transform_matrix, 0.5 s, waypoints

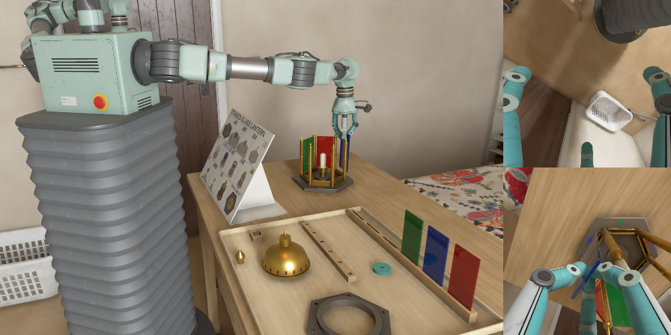R 494 -642 945, 3 -3 -100, -57 82 -4, 2, tips 0 -9 147, 6 6 145, -6 6 145. L 410 188 1204, 0 0 -100, -98 -22 0, 142, tips 0 82 147, 71 -41 147, -71 -41 147. Base. Camera -936 -790 1371, 88 31 -35, 32 -95 -4
right matrix: -0.820 -0.572 0.028 0.494 -0.573 0.819 -0.032 -0.642 -0.005 -0.043 -0.999 0.945; gripper: 0.002; thumb: 0.000 -0.009 0.147; index: 0.006 0.006 0.145; middle: -0.006 0.006 0.145
left matrix: 0.218 -0.976 -0.003 0.410 -0.976 -0.218 0.000 0.188 -0.001 0.003 -1.000 1.204; gripper: 0.142; thumb: 0.000 0.082 0.147; index: 0.071 -0.041 0.147; middle: -0.071 -0.041 0.147
base: 0.000 0.000 0.000

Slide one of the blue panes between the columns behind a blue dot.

right matrix: -0.820 -0.572 0.032 0.488 -0.573 0.818 -0.050 -0.633 0.003 -0.059 -0.998 0.945; gripper: 0.000; thumb: 0.000 0.002 0.140; index: -0.004 -0.002 0.139; middle: 0.004 -0.002 0.139
left matrix: 0.217 -0.976 -0.003 0.410 -0.976 -0.217 0.000 0.188 -0.001 0.003 -1.000 1.204
